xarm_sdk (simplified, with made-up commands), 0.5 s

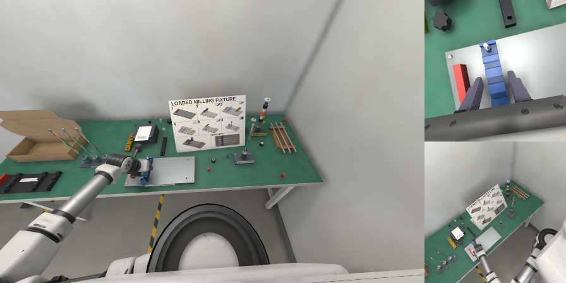R 627 321 51, 41 0 -91, 1 -100 0, 46. Base. Head -3 50. Camera 247 -4 700, 64 -3 -77, -5 -100 0
arm.set_servo_cartesian([626.9, 320.5, 50.9, 180.0, -24.4, 0.6])
arm.set_gripper_position(355)
base.move(0.0, 0.0, 0.0)
head.move(-2.9, 50.0)

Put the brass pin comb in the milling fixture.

arm.set_servo_cartesian([673.3, 361.0, 107.2, 185.8, -23.8, -0.3])
